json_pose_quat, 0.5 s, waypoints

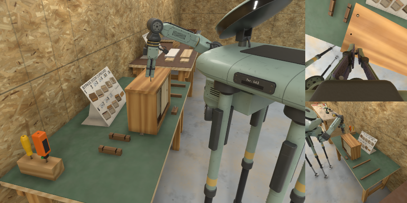R 596 116 363, 6 11 -99, 88 -48 0, 8. Base. Camera -295 719 731, 74 -51 -45, -58 -82 -2
{"arm": {"position": [0.596, 0.116, 0.363], "rotation": [0.034, -0.860, -0.507, -0.056], "gripper": 0.008}, "base": [0.000, 0.000, 0.000]}

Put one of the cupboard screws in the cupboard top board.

{"arm": {"position": [0.604, 0.172, 0.340], "rotation": [0.042, -0.824, -0.562, -0.059], "gripper": 0.000}}
